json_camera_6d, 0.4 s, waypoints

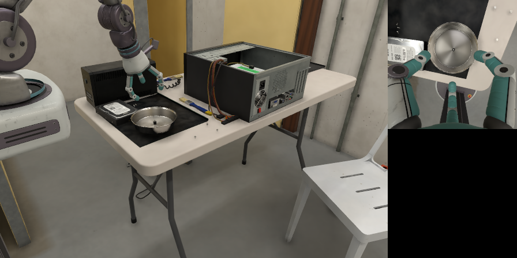R -143 -125 875, 21 65 73, 39 63 -67, 74, tips 0 -44 123, 38 22 123, -38 22 123. Camera 466, 0 -88 -48
{"arm": {"position": [-0.143, -0.125, 0.875], "rotation": [0.899, -0.421, 0.120, 0.386, 0.631, -0.673], "gripper": 0.074, "thumb": [0.000, -0.044, 0.123], "index": [0.038, 0.022, 0.123], "middle": [-0.038, 0.022, 0.123]}}

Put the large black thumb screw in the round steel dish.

{"arm": {"position": [-0.146, -0.129, 0.869], "rotation": [0.898, -0.424, 0.115, 0.386, 0.635, -0.669], "gripper": 0.075, "thumb": [0.000, -0.044, 0.123], "index": [0.038, 0.021, 0.123], "middle": [-0.038, 0.022, 0.123]}}
